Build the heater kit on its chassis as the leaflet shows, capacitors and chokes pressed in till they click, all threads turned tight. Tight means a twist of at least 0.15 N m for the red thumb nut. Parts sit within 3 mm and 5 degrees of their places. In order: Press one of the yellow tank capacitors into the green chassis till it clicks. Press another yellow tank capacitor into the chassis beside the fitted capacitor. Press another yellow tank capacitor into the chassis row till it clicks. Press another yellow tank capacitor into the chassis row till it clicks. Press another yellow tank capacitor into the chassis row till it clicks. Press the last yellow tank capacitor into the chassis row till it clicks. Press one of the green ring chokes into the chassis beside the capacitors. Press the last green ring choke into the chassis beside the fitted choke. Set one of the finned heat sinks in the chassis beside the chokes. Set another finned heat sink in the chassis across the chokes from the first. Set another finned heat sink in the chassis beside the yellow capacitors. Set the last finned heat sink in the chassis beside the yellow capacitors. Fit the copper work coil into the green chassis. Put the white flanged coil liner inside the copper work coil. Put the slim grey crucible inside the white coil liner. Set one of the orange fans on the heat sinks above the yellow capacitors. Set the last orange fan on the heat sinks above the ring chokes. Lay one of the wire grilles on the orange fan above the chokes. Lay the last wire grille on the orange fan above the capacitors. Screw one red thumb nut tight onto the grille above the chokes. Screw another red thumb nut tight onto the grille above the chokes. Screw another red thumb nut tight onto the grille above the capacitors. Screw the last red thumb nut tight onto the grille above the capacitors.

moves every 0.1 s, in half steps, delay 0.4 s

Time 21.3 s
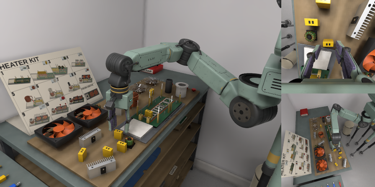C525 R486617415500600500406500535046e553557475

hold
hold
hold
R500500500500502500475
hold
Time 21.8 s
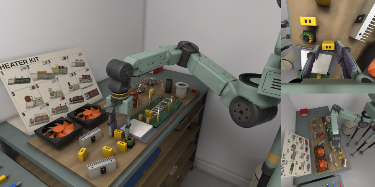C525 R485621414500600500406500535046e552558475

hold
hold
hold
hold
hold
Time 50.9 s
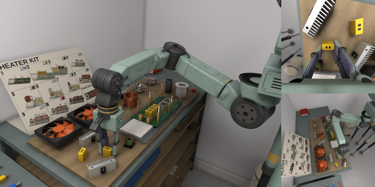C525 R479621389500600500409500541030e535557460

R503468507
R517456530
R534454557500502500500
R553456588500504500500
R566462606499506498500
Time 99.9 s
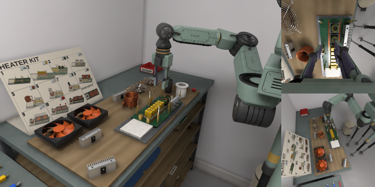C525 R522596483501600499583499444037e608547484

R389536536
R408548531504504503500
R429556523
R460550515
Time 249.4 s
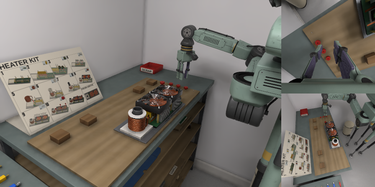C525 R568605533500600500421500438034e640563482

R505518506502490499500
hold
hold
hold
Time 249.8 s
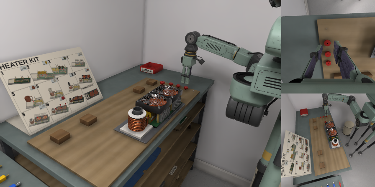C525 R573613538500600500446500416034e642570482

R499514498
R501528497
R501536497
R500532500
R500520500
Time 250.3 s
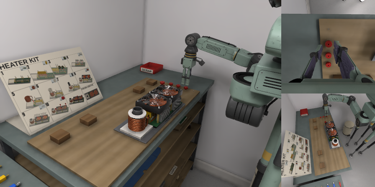C525 R574615538500600500447500415034e642571482

R500508500
hold
hold
R500500500499500498479
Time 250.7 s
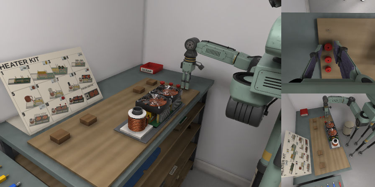C525 R574621538500600500447500415034e643574482

hold
R500500500500500500500
R500500500
hold
hold
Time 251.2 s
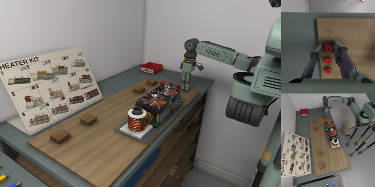C525 R574621538500600500447500415030e643574482

hold
hold
hold
hold
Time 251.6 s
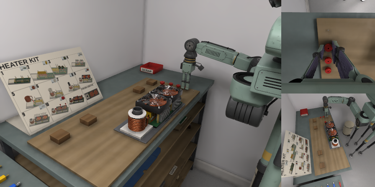C525 R574621538500600500447500415022e643574482

hold
hold
R500484500
R499466498500496500500e496480500
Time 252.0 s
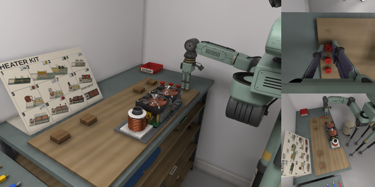C525 R574621538500600500447500415022e643574482

R494452487500482500500e496470497
R488450475500464500500e499466494
R482450458500440500500e503452488
R476454445500424500500e505458487
R472458438500414500500e503474492
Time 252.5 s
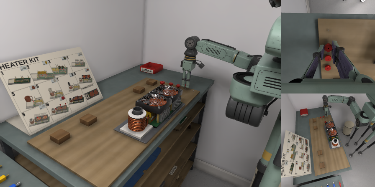C525 R573616537500600500451500413022e643571482

R472466438497412499500e502472490
R472472438497410499500e502472490
R473474435498408501500e500486496
R473474435498408501500e498500501
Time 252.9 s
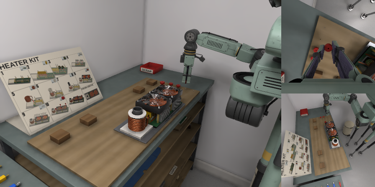C525 R569606527500600501499501400022e644563479

R471476436498408501500e496482495
R469478435500408500500e492478497
R471480436500408500500e491494504
R471482436498408501500e487496506
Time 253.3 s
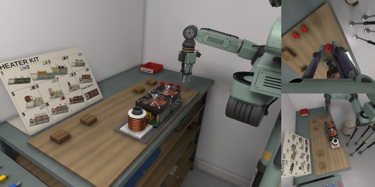C525 R563600514500600500559500419022e644560478

R472484438497410499500e487484502
R470482434499408498500e484492508
R470484434500406500500e477510518
R471488436498408501500e480496510
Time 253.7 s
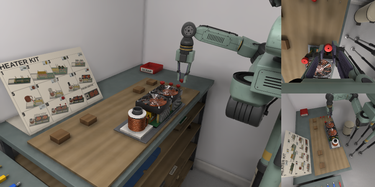C525 R557596501500600500596500472022e642557478

R472490438497408499500e478488509
R473490435499408498500e470500517
R470492434500406500500e468500517
R470496434498408501500e469494513
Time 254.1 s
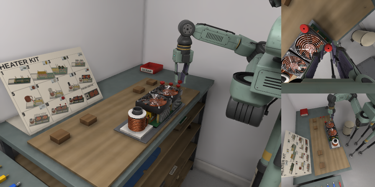C525 R551593487500600500593500536022e638556480

R471498436498408501500e462502518
R475504443498418501500e459520525
R479510452497432499500e460522524
R486518467497452499500
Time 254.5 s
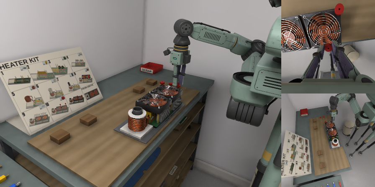C525 R546591474500600501551499586022e632554483

R493520481500474500500
R497516493
R499506498500498500500
hold
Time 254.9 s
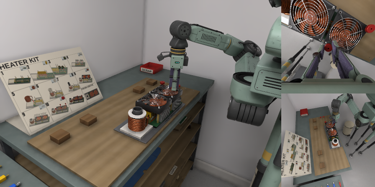C525 R541593464501600500505500600022e624558487

hold
R500508500
R501516502
R501518502
R501514502
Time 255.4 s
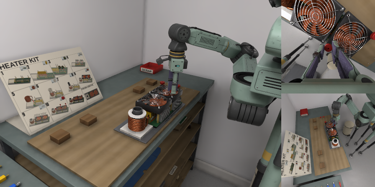C525 R541595463500600500500500600022e624560488

R500510500
hold
hold
R500502500500522500500e505484493
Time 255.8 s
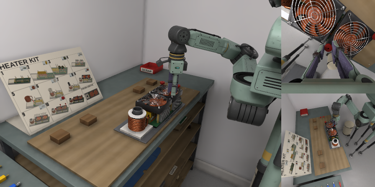C525 R541598463500600500500500600022e624562488

R500502500500550500500
R500502500500584500500e520452477
R500502500500608500500e522436467
R500502500500624500500e518442469
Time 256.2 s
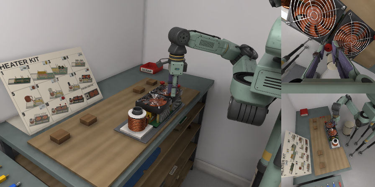C525 R541598463500600500501500600022e624561488

R501502502500628500500e510464480
R501502502500628500500e503488492
R501502502500626500500e498504501
R501502502500628500500e498504501
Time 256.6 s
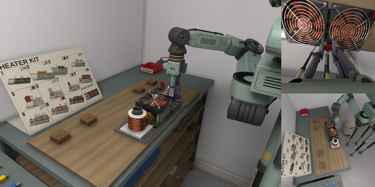C525 R541598463500600500560500580022e628550483

R501502502500626500500e500502500
R501502502500626500500e502500499
R501502502500626500500e500502500
R503502501502626499500e499504503
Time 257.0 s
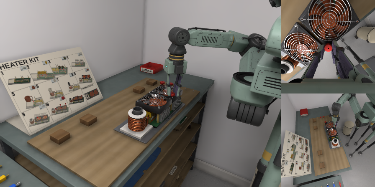C525 R541598463500600500600500503022e628549482

R503502501502626499500e502498499
R503502501500628500500e503494496
R503502501500626500500e503498496
R503502501500624500500e501506502
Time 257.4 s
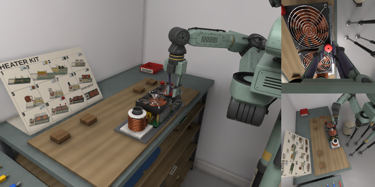C525 R541598464500600500566500425022e629549482

R503502501500628500500e502500499
R503502501500628500500e502500499
R502502499500628500500e500502500
R502502499500628500500e498502501
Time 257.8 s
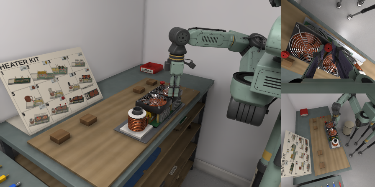C525 R541598464500600500482500402022e629549482

R502502499500626500500e499504503
R502502499500628500500e501496497
R502500499500626500500e500494496
R502500499500624500500e501496497
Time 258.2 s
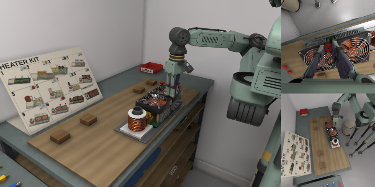C525 R541598464500600500412500452022e629549481

R502500499500620500500e500500500
R502500499500578500500
Re498504501
hold
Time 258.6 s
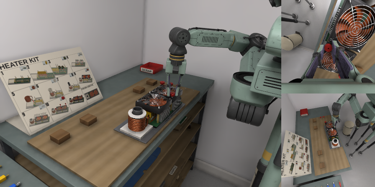C525 R541598463500600500408500539022e629548481

hold
R502502499500492500510
R502502499500480500508
R502502499500456500500
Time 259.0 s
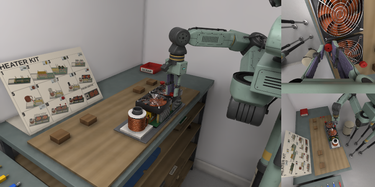C525 R541598463500600500435500576022e629548481

R502502499500430500500
R503502501500402500500e482554527
R501500502500382500500e488534517
R498500501500376500500e492512506
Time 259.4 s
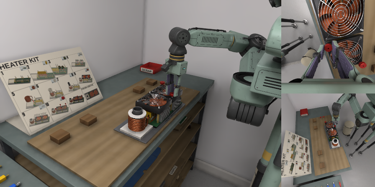C525 R541598463500600500429500570022e628551483

R500498500502374499500e494508505
R500500500500376500500e496502502
R498500501500372500500e501492497
R498500501500372500500e501494497
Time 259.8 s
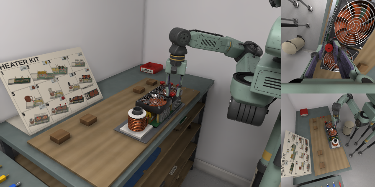C525 R541599464500600500400500506030e626558486

R500500500500370500500e496504502
R501500502500374500500e498504501
R498500501500372500500e501492497
R498500501500372500500e498492496
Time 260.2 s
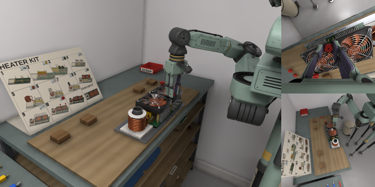C525 R541599464500600500432500427030e626558486

R500500500500374500500e496504502
R500500500500374500500e496504502
R499500498500374500500e498498501
R499500498500372500500e501492497
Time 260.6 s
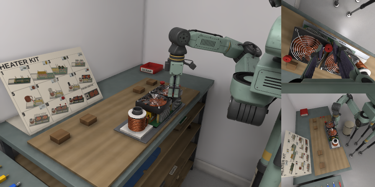C525 R541599464500600500516500401030e626558486

R499500498500372500500e500500500
R500500500500374500500e500500500
R500500500500372500500e500500500
R500500500500374500500e499504503
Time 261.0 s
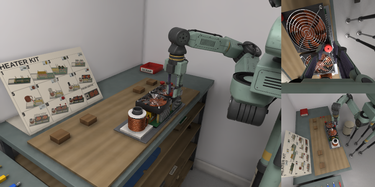C525 R541599463500600500587500450030e626558487

R502500499500374500500e499506503
R499500498500376500500e500500500
R499500498500384500500e497508504
R500500500500424500500
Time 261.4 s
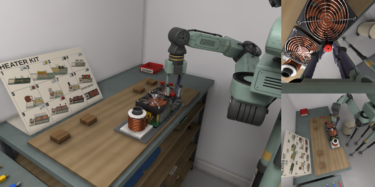C525 R541599463500600500593500537030e625558487

R500500500500466500500
hold
hold
R500500500500508500483
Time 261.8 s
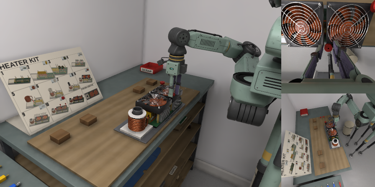C525 R541599463500600500535500594030e625560488

R501500502500520500500
R501500502500544500500e512474488
R500500500500568500500
R500500500500594500500e519442471
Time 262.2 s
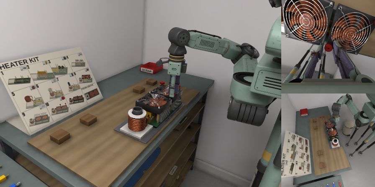C525 R541599463500600500529499596030e625560488

R500500500500614500500
R500500500500624500500e510464480
R500500500500626500500e503494496
R501500502500626500500e499504503
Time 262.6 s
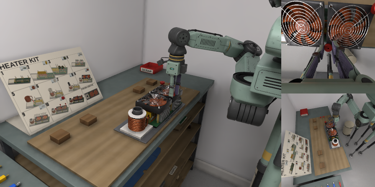C525 R541599463500600500561500579022e627553484

R501500502500628500500e499506503
R501500502500628500500e501498497
R501500502500628500500e501498497
R501500502500628500500e501502502
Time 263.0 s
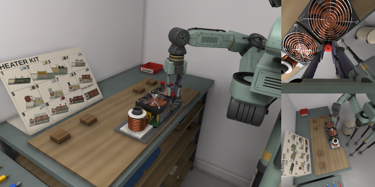C525 R541599463500600500600500504022e629549482

R503500501500628500500e501504502
R503498501502626499500e501504502
R503498501502626499500e503496496
R503498501500628500500e503496496
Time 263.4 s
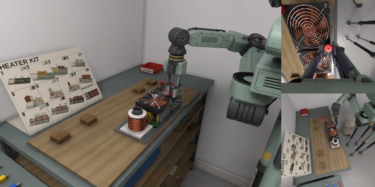C525 R541599463500600500565500424022e629549482

R503498501500626500500e503496496
R504498500500626500500e500502500
R504498500500626500500e503496496
R504498498500626500500e501496497
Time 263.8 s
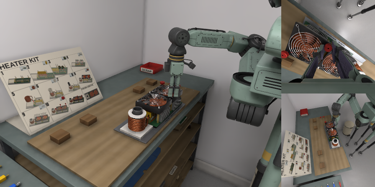C525 R541599464500600500482500402022e629549481

R504498498500630500500e498502501
R504498498500630500500e500500500
R504498498500628500500e499498498
R502498499500624500500e500494496
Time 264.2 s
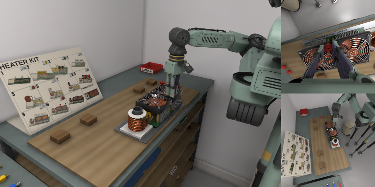C525 R541599464500600500413500451022e629548481

R501498497500620500500e498502501
R501498497500578500500e498508505
R502498499500530500500
hold
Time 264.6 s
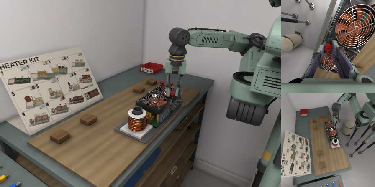C525 R541599464500600500408500538022e629548481

hold
R502498499500490500510
R502498499500480500508
R502496499500456500500
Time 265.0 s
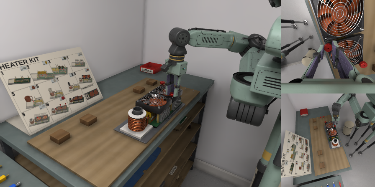C525 R541599463500600500435500576022e629549482

R500498500500432500500
R498500501500404500500e484548526
R500502500500386500500e487530515
R500500500500374500500e497508504
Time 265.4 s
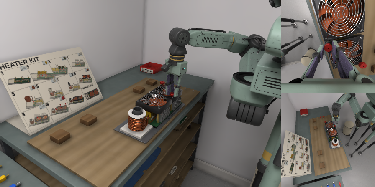C525 R541599463500600500428500570029e628551483

R501500502500376500500e496506502
R501500502500372500500e498504501
R498500501500372500500e497496499
R498500501502374499500e501490497
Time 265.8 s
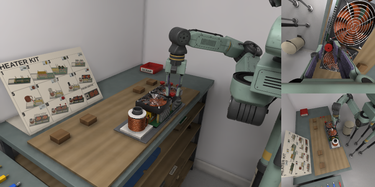C525 R541599463500600500400500507030e626558486

R498500501500374500500e496502502
R500500500500376500500e497508504
R500500500500376500500e498502501
R499500498500374500500e502488495
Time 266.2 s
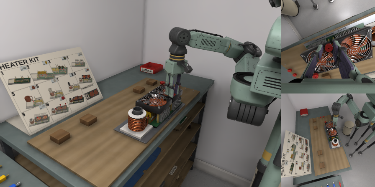C525 R541598464500600500433500426030e626558486

R499500498500374500500e499496498
R498500501500372500500e495504503
R498500501500374500500e498500501
R500500500500374500500e503492496
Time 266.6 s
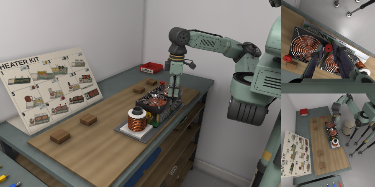C525 R541598464500600500515500401030e626558486

R501500497500372500500e502498499
R500500500500374500500e497506504
R500500500500372500500e498502501
R500500500500372500500e500500500
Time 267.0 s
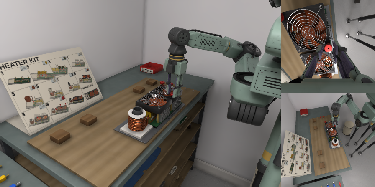C525 R541599464500600500587500450030e626558486

R501500497500376500500e499506503
R499500498500372500500e499504503
R500500500500380500500e493518508
R502500499500424500500
